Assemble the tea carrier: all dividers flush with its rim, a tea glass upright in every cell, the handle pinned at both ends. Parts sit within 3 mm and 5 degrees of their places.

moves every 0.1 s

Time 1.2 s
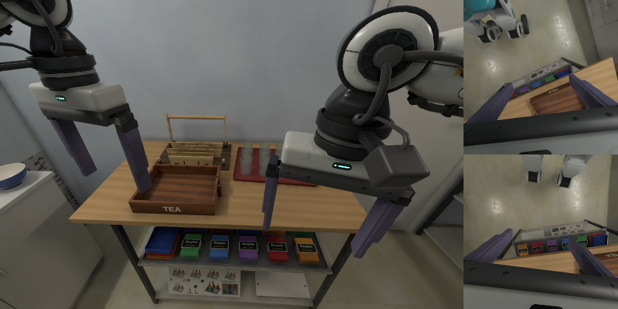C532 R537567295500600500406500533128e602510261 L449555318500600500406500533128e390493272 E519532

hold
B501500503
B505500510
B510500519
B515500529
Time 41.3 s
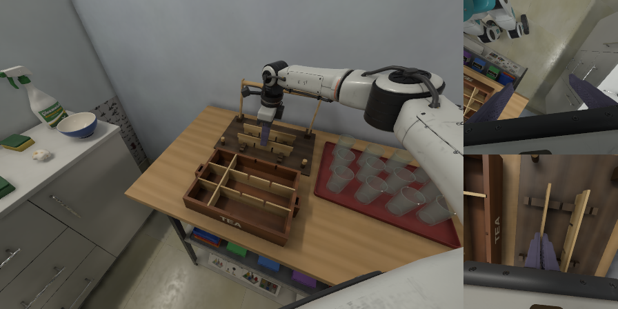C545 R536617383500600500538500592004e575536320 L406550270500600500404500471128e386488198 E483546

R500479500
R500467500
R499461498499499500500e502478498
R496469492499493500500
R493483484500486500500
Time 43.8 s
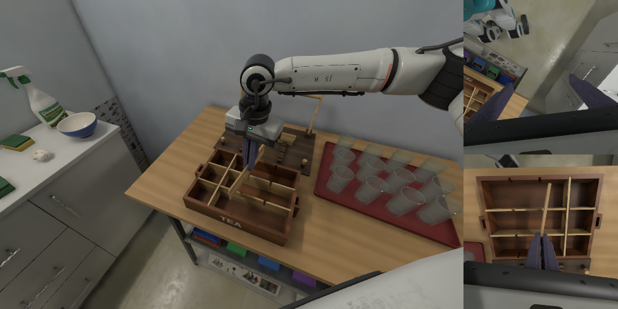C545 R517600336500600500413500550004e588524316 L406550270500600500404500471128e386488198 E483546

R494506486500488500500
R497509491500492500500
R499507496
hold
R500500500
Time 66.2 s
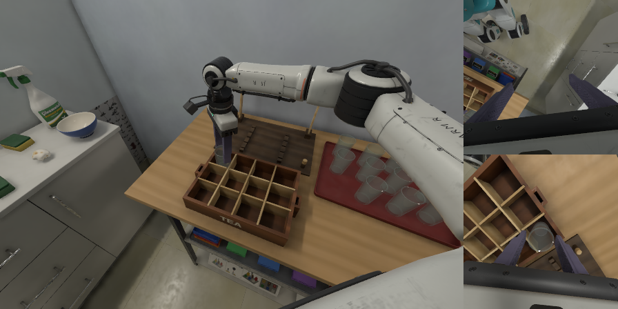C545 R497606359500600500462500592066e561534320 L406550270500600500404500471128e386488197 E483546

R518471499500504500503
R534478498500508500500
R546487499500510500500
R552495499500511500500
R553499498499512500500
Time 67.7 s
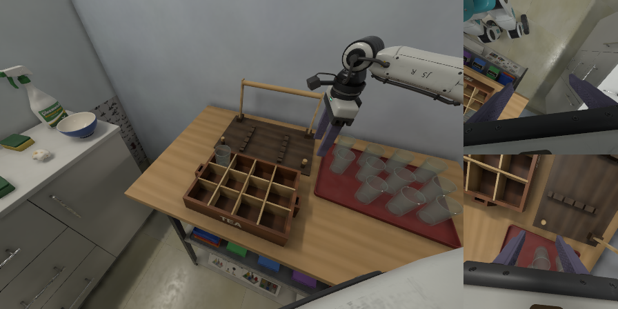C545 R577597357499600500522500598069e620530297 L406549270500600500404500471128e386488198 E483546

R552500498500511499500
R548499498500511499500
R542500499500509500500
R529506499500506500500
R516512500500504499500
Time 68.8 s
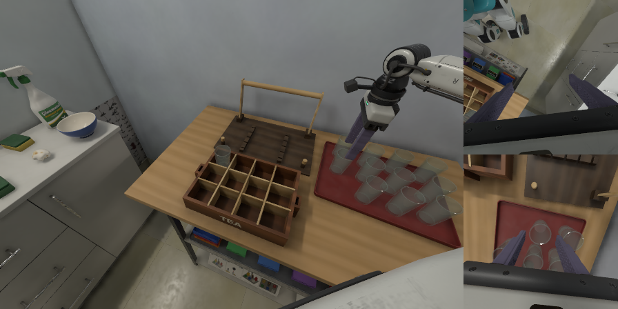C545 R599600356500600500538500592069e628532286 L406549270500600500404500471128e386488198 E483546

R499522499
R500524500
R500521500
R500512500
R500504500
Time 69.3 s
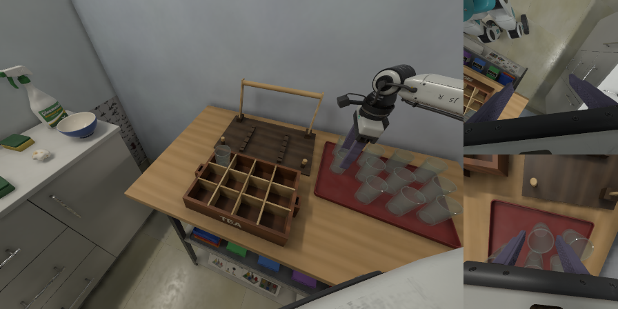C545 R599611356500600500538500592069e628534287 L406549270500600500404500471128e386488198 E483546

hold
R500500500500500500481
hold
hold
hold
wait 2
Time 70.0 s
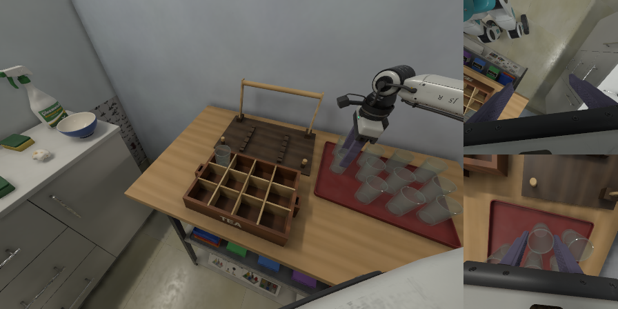C545 R599611356500600500538500592055e628534287 L406549270500600500404500471128e386488198 E483546

R500498500500500501494
R500487500
R500473500500500500500e501491499 Le500500500
R499459500
R498451500
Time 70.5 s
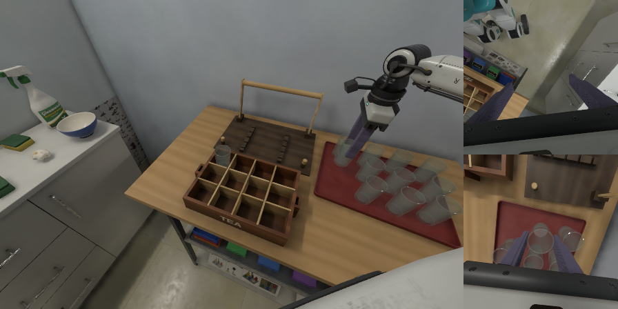C545 R599598356500600500538500592055e628531286 L406549270500600500404500471128e386488198 E483546

R491451498500498500500
R481457497500496500500
R466473496499493500500
R454489495499490500500
R449498494500489500500
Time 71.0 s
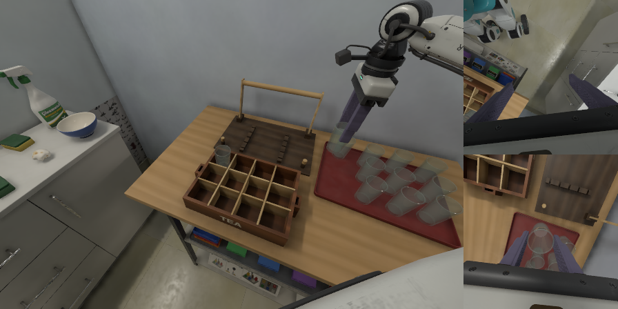C545 R583582354500600500526500596055e624528291 L406549270500600500404500471128e386488198 E483546

R448501494500490500500
R448501494500490500500e481494520
R448501494500489500500e479493520
R448501493500489501500e477494520
R448501493500489501500
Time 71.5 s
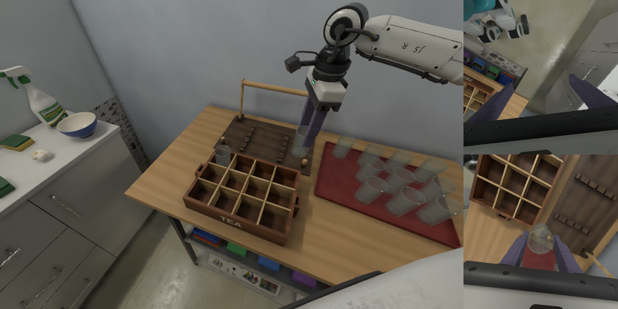C545 R554583350500600500506500600055e613525302 L406550270500600500404500471128e386488198 E483546

R448500494500489501500
R448501494500490500500
R448501494500490500500
R448500494500489501500
R448500493500489501500e463494515
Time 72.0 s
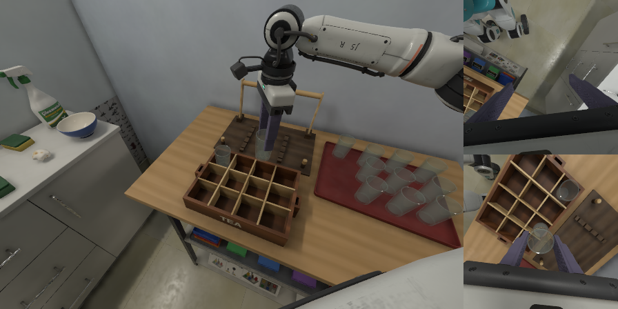C545 R525583347500600500486500599055e595524313 L406550270500600500404500471128e386488198 E483546

R448501493500489501500
R449500494501489500500
R449501494501490500500
R452501494500490501500
R458500495500491501500
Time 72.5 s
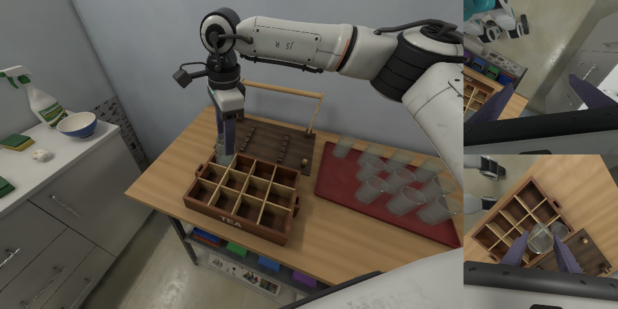C545 R498584343500600499467501594055e571522319 L406549270500600500404500471128e386488198 E483546

R468500496500494501500
R478500498501496500500
R489500499
R497500500500499500500
hold
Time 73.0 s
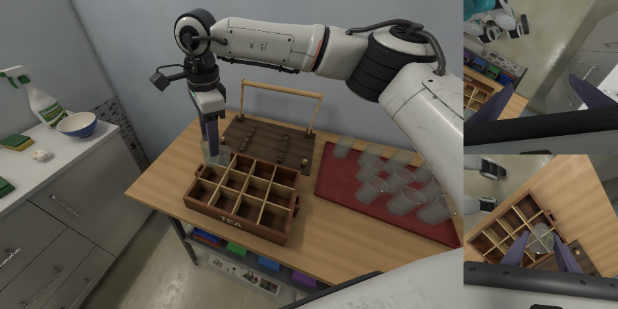C545 R490584343500600500462500592055e561522320 L406549270500600500404500471128e386488198 E483546

hold
hold
hold
R501511500
R501525500
R500535500
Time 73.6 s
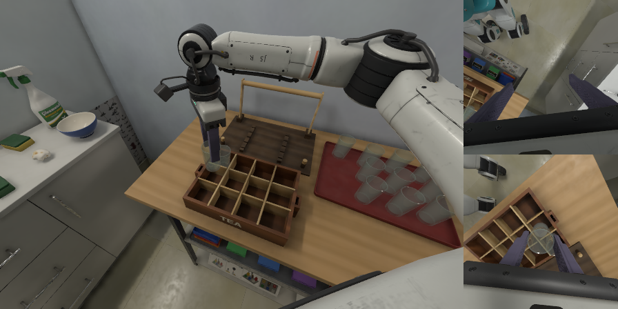C545 R490591342500600500462500592055e562525320 L406549270500600500404500471128e386488198 E483546

R500539500501500501500
R500537499
R500532499
R500524500
R500517500500500500511
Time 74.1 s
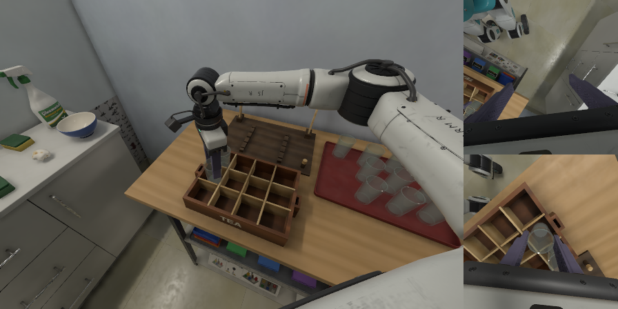C545 R490609342499600501462499592055e562534321 L406549270500600500404500471128e386488198 E483546

R500508500
R500502500
hold
hold
hold
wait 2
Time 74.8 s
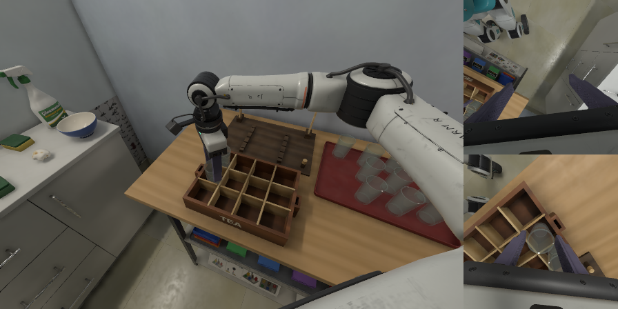C545 R490610342499600501462499592066e562535321 L406549270500600500404500471128e386488198 E483546

R501486500
R504472499500501500503
R520471497500506500500
R538479495500511501500
R549489494500514501500e552490493
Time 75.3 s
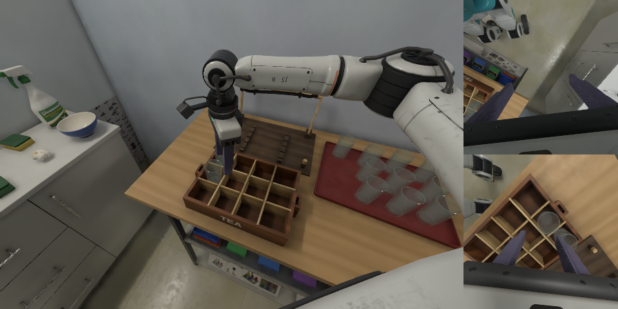C545 R502598341498600501472498596069e572529320 L406550270500600500404500471128e386488198 E483546

R553496494500515501500
R555499493499515501500
R555499493499516501500
R555500493500516501500
R555500493500516501500
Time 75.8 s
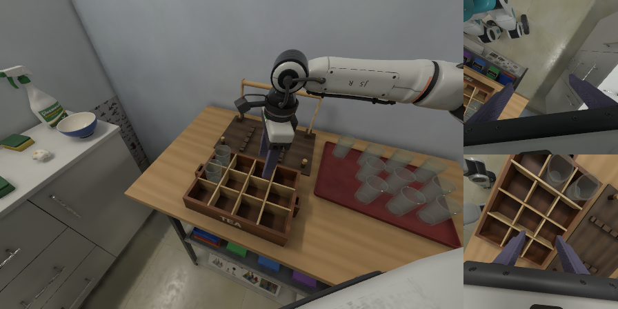C545 R531598337496600503502497600069e602529310 L406549270500600500404500471128e386488198 E483546

R555499493499515501500
R555499493499515501500
R555500492499516501500
R555500492500516501500
R555499493500515500500
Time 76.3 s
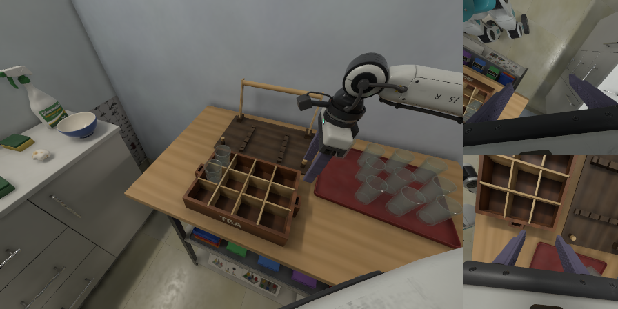C545 R562597333494600504531498595069e626531289 L406549270500600500404500471128e386488198 E483546

R555499494500515500500
R554499493500516501500
R555500493500516501500
R555500493499515501500
R554499493499515501500
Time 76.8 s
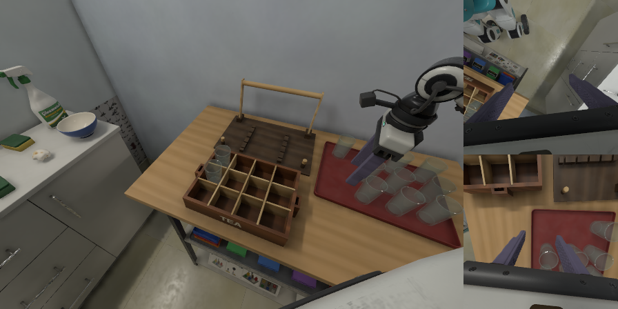C545 R592597329492600506557500582069e638533265 L406549270500600500404500471128e386488198 E483546

R550499494500514501500e508506466 Le500500501
R544501495500513500500e505507473
R530507496500509500500
R516512498500504500500
R506508500500502499500
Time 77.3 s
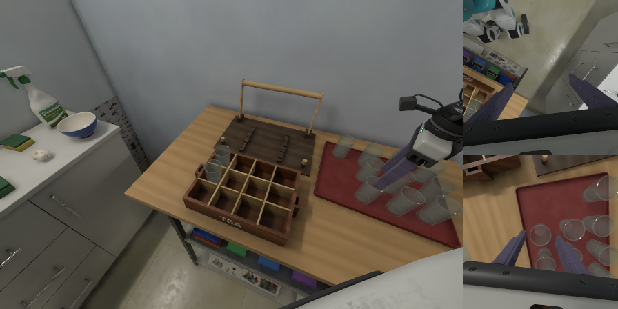C545 R609600327492599507570501571069e641536252 L406550270500600500404500471128e385488198 E483546

R501503500
hold
R500500500
R500502500
R499511500
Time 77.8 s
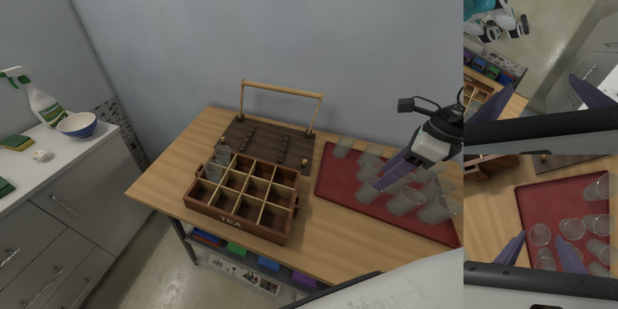C545 R609601327493599507571500571069e641535252 L406550270500600500404500471128e386488198 E483546

R498521500
R499524500
R500521500
R500512500
hold
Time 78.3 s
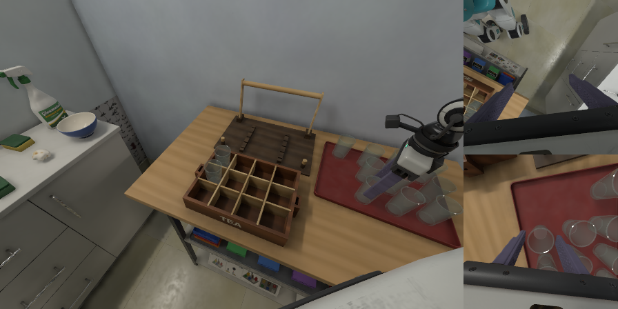C545 R608611327493600507571500571069e640535253 L406550270500600500404500471128e386488198 E483546

hold
R500499500500500500481
hold
hold
hold
R500498500
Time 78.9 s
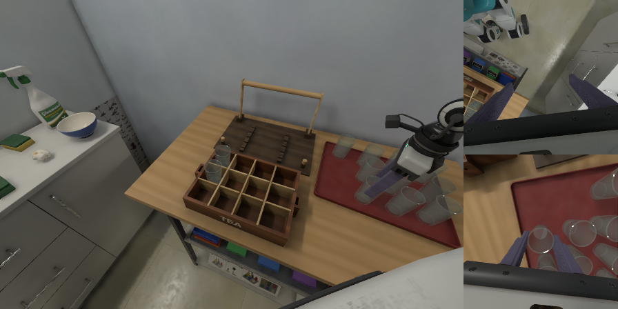C545 R608611327493600507571500571054e640535253 L406550270500600500404500471128e386488198 E483546

R500486500500500500495
R500472500
R500458500
R498451500500499500500e499503504
R489451500500497500500
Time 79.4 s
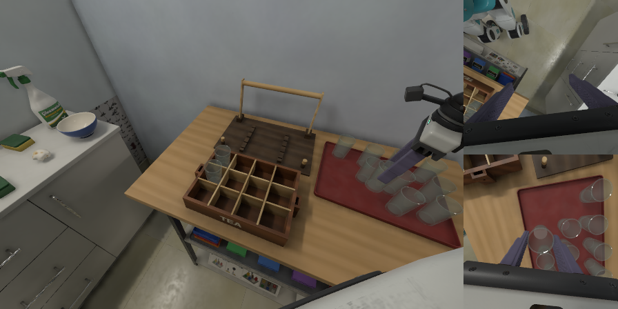C545 R607591327493599507570500571054e640535253 L406550270500600500404500471128e386488198 E483546

R478457500500494500500
R463474499500490500500
R451491500500487500500
R447500500499486500500
R446501499499485501500
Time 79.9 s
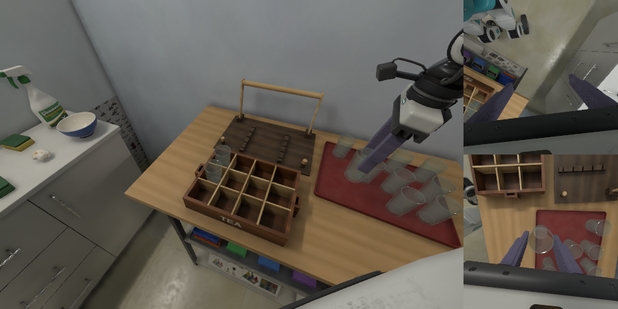C545 R584582326492600505553500585054e638533266 L406549270500600500404500471128e386488198 E483546

R445501499500485501500
R445500499501486501500
R446500500500486501500e480491537
R446501500500485501500
R446500500500485500500
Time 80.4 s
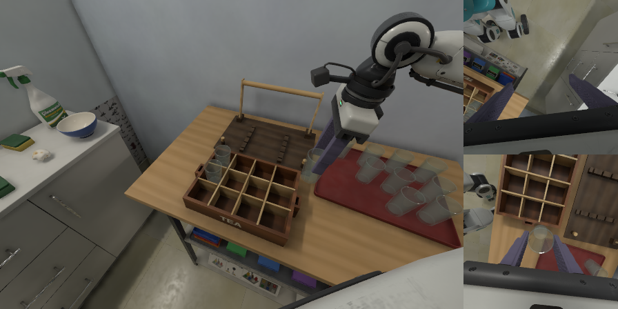C545 R555583326491600503527500596054e627529287 L406549270500600500404500471128e386488198 E483546

R446500499500486500500
R446500499500486501500
R447501499500485501500
R447501499500485501500e458492531
R446500500501486501500
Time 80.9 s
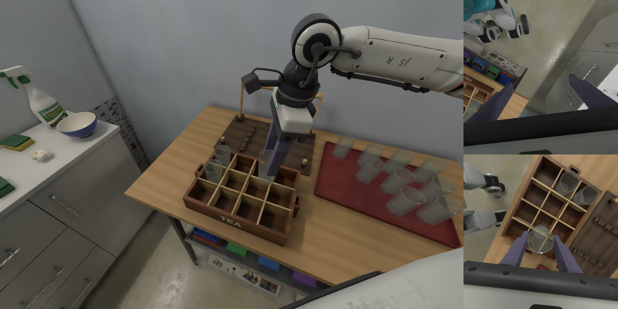C545 R525583326490600500500500600054e607525307 L406549270500600500404500471128e386488198 E483546

R446500500501486501500
R446500499500486501500
R447500499500485501500
R447500499501485501500
R451500499501487500500
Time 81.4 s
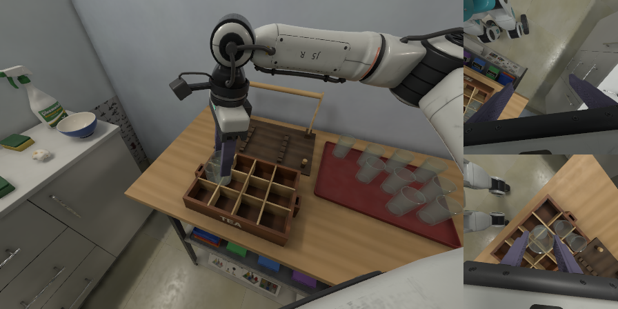C545 R496583325490600497473500596054e579524318 L406549270500600500404500471128e386488198 E483546

R458500500501489500500
R469500500500492501500
R479500500500494501500
R489500500
hold
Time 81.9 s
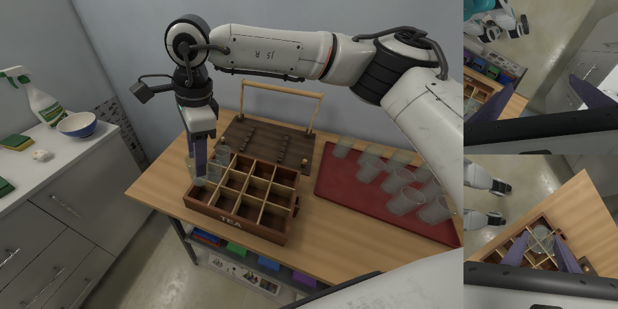C545 R483583325491600496462500592054e564524320 L406549270500600500404500471128e386488198 E483546

hold
hold
hold
R500512500
R500526501
